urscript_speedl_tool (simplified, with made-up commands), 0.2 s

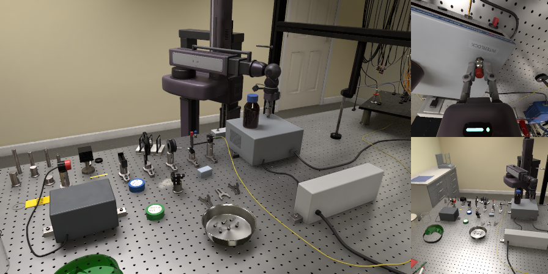R 312 468 1353, 0 100 0, 70 0 71, 13. Camera 630, 1 41 91, 100 -1 0

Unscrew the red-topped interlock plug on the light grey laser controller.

speedl(in_tool([0.003, 0.002, 0.001, 0.00, 0.01, -0.51]), a=5)
rq_move(255)
